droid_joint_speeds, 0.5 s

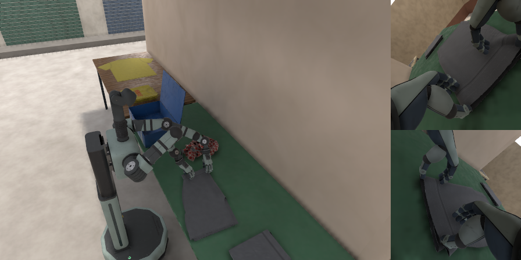R joints 119 -13 44 112 70 -2 83, 431 -96 33, 6 2 -100, 55 -84 1, 45, tips 12 10 105, 18 68 105, 3 68 106, -10 68 102. L joints 95 -10 30 41 -13 -51 -68, 565 -89 31, -7 0 -100, 3 100 0, 45, tips 13 -10 105, 18 -68 105, 3 -68 106, -10 -68 102. Torso joints 692. Base. Camera -33 -1233 1330, 33 73 -59, 92 -40 2

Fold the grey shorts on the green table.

[-0.01, 0.01, -0.01, 0.02, -0.01, 0.02, 0.01, 0.45, 0.000, 0.000, 0.000, 0.000, 0.000, 0.000, 0.000, 0.000, 0.000, 0.000, 0.000, 0.000, 0.02, -0.01, -0.01, 0.07, 0.00, 0.06, 0.01, 0.45, 0.000, 0.000, 0.000, 0.000, 0.000, 0.000, 0.000, 0.000, 0.000, 0.000, 0.000, 0.000, 0.000, 0.000, 0.000, 0.000]
